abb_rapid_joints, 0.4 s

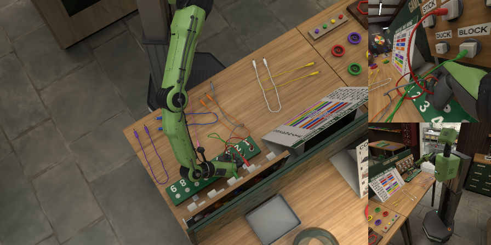R joints -40 67 43 66 113, 237 -592 878, 31 67 -68, 92 -38 5, 0, tips 18 42 104, 19 52 106, 7 45 62, -10 44 56. Torso joints 753. Base. Camera 164 -1080 2512, -8 36 -93, 100 7 -6
MoveAbsJ [-40.4,66.6,42.7,66.3,113.2], vmax, fine, tool0;
g_MoveTo 0.0;
Set_thumb [18.0,42.2,104.2];
Set_index [19.2,52.4,106.4];
Set_middle [6.8,45.4,62.2];
Set_ring [-10.4,43.6,55.8];
Set_torso [753.0];
Set_base [0.0,0.0,0.0];

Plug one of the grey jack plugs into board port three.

MoveAbsJ [-40.5,66.7,42.8,66.2,113.2], vmax, fine, tool0;
Set_thumb [21.0,60.2,92.6];
Set_index [23.4,35.1,94.8];
Set_middle [6.0,44.7,63.0];
Set_ring [-10.4,43.2,55.4];
